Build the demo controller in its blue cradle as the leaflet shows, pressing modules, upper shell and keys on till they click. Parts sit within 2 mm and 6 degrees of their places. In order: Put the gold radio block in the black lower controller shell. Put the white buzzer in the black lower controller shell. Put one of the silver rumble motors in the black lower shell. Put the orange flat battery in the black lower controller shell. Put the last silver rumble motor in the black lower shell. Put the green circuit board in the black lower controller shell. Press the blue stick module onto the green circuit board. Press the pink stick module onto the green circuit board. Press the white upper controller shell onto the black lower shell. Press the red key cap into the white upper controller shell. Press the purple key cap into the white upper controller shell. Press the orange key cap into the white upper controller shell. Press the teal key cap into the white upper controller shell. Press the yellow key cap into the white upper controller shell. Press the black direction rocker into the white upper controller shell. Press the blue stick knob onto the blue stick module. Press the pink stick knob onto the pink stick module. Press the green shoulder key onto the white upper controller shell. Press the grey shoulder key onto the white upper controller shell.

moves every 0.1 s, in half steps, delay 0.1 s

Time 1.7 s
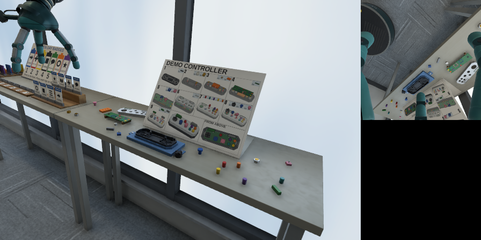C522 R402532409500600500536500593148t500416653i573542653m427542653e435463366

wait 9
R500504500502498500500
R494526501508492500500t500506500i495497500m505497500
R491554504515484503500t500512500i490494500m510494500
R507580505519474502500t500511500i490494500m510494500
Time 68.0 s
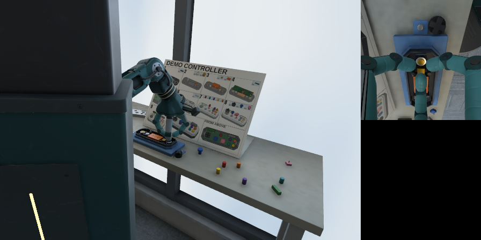C522 R496588409500600501411500454019t500482637i516509637m485509636e440547351

R489482509t500498500i502501500m497501500
R477464520t500492500i507504500m493504500
R454464543t500486502i511506500m488507500
R434476560t500487501i511506501m489507501
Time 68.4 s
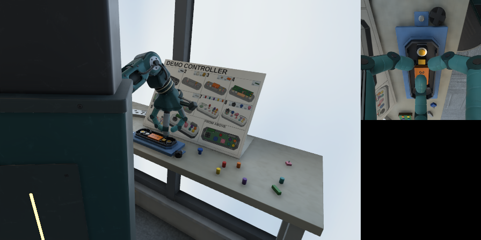C522 R493584411500600501411501454028t500477637i519511637m481511636e441547351

R421490568
R420498572t500497500m496502501
R418502572
R420502572499498502500
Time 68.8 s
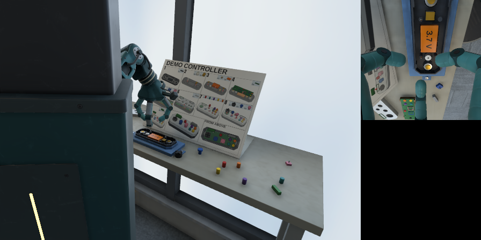C522 R477582425501600500411501454049t500466638i528516637m472516637e447548356

R421502570
R421502570
R420504572
R420504572
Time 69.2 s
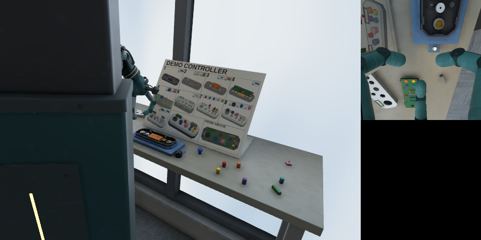C522 R461582440501600500412501453050t500466638i528516637m471517637e449548368

R420504572
R421502570
R421504570
R421506570
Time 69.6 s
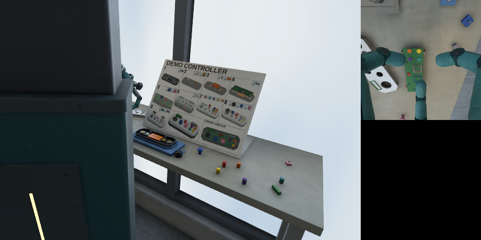C522 R444583455501600500412501453050t500466638i528516637m471517637e444545383

R426516566
R437522558
R457528539
R475528520
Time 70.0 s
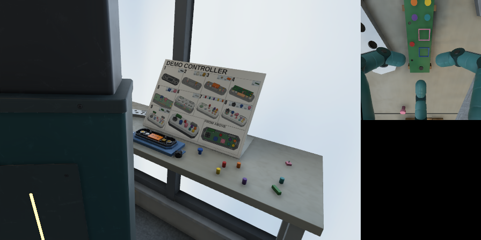C522 R430587468500600500412500453050t500466638i528516637m471517637e437540397

R492520506
hold
R500500500
hold
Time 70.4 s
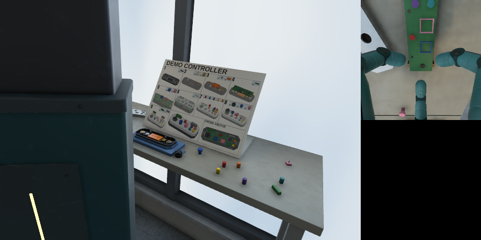C522 R428590469500600500412500453050t500466638i528516637m471517637e435538399

R500502500
R500516500
R500530500
R500530500
R500520500
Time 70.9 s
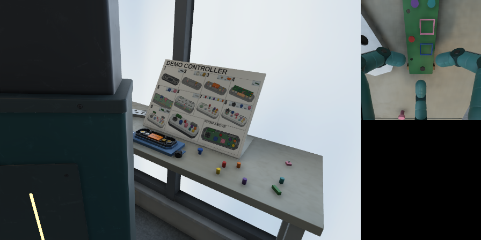C522 R428593469500600500412500453050t500466638i528516637m471517637e435538399

R500510500
hold
hold
hold
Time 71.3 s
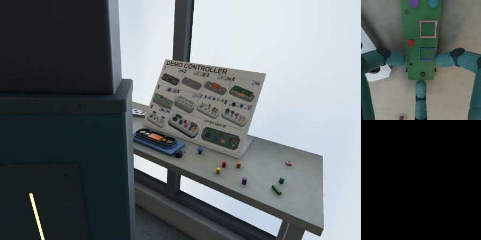C522 R428596469500600500412500453050t500466638i528516637m471517637e435539399

Rt500506499i496498499m504497499
hold
Rt500504499
Rt500498500i498499499m502499499
Rt500500499i495497497m504498498
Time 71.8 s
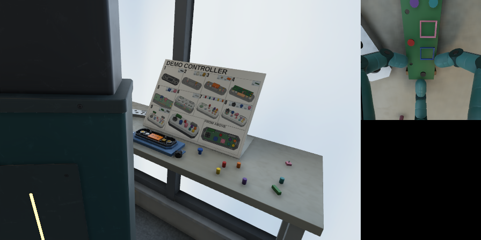C522 R428596469500600500412500453044t500470637i527515637m474515637e435539399

Rt500501499i494497497
Rt500502498m504498498
hold
hold
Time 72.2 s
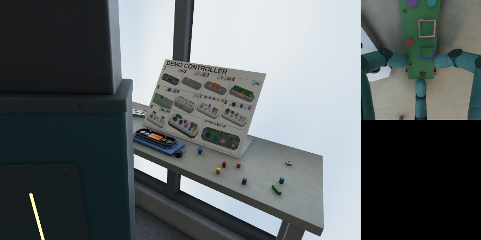C522 R428596469500600500412500453043t500469637i526515636m475515636e435539399

R502484499
R506466493i496497498
R529456471
R554460445
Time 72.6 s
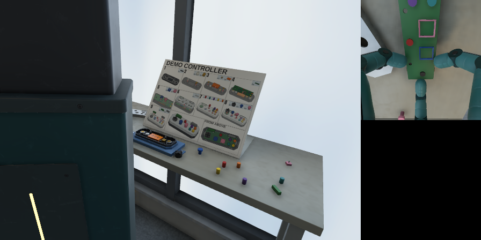C522 R429592468500600500412500453043t500469636i526515636m475515636e436539398

R572472427
R578482421
R580488420
R580492420
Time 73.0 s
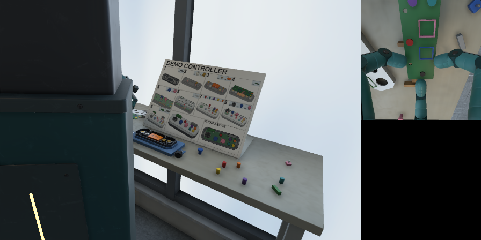C522 R446586451499600501412500453043t500469636i526515636m475515636e445546381

R580492420i496496498m503497499
R581492418i496496498m503497499
R580492420i496496498m503497499
R578496421i496496498m503497498
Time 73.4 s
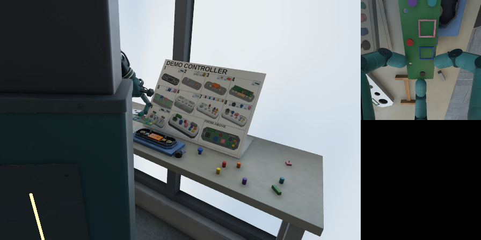C522 R460584437499600501412500453043t500469636i526515636m475515637e449548368

R571504429i496496498m503497498
R558512440i496496498m503497498
R536520463i496496498m503497498
R515524484t500503499i496496498m503497498
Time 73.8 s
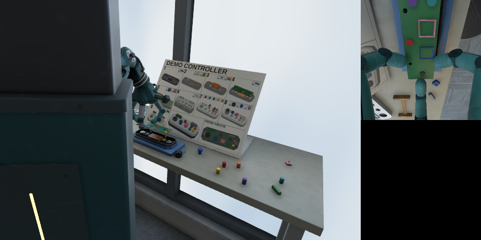C522 R474586423499600501412500453043t500469636i526515636m475514636e447548352

R503518497i497496498m503497498
R500508500i497496498m502497498
Ri497496498m502497498
Ri497496498m502497498
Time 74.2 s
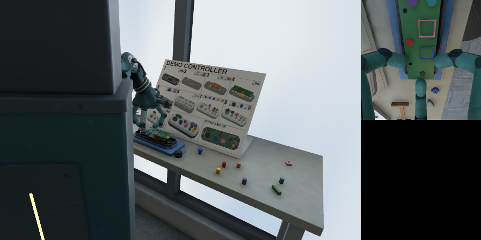C522 R475589422500600500412500453043t500469636i526515636m475515636e447547351

Ri497496498m502497499
R500502500501502502500i497495498m502497499
R499504502i497495498m502497499
R500508500501502502500i497495497m502497498
R500510500i497495497m502497498
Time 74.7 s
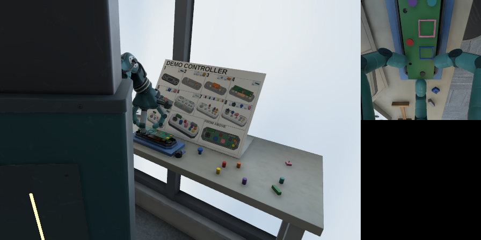C522 R475589422499600501411499454043t500469636i526515636m475515636e447547351

R500510500t500502499i497495498m502497498
R500510500i497496498m502497498
R500508500i497496498m502497499
R500506500i497496498m502496499
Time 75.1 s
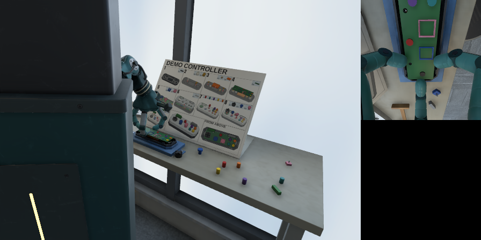C522 R475591422498600501411499454043t500469636i526515636m475515636e447547350

Ri497496498m502496499
Ri497496498m502496498
Ri497496498m502496498
Ri497496498m502496498
Ri498497499m501497499
Rt500501500i499499500m500499500
Rt500500501i501500500m499500500
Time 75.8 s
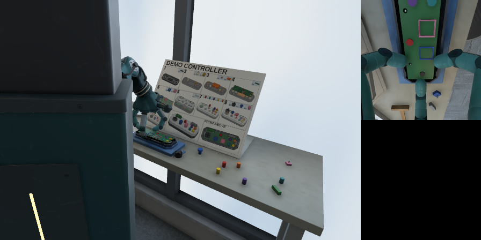C522 R475592422498600501411499454043t500469636i526515636m475515636e447547350

Rt500498502i501501500m499501500
Rt500499501i502501500m498501500
hold
hold
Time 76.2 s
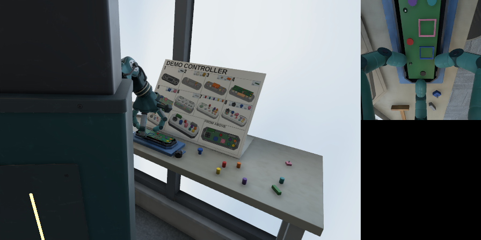C522 R475592422498600501411499454046t500468638i527516636m474515636e447547350

hold
R500496500
R500490500
R500486500
R500482500i501500501m499501501
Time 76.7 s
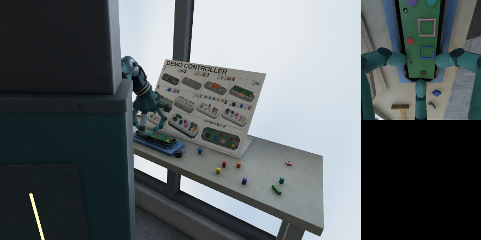C522 R475591422498600501411499454047t500468638i528516636m473516636e447547350

R500480500
Rt500499500
Rm499501501
hold
